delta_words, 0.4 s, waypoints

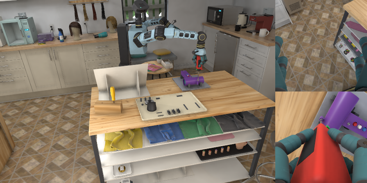R 457 575 1520, 1 100 -1, -61 1 79, 19, tips 18 -17 130, 19 17 130, -19 18 130, -19 -17 130. L 423 478 2250, 73 61 -31, -39 0 -92, 112, tips 19 66 131, 19 -66 131, -19 -66 131, -19 66 131. Base. Camera 793, -3 46 89, 100 6 0

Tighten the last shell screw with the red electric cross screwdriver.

R up 13 away 1 tipaway 0 close 15t499525489i503461475m503460473r503541470 L right 0 tipaway 0t500500500r500500500
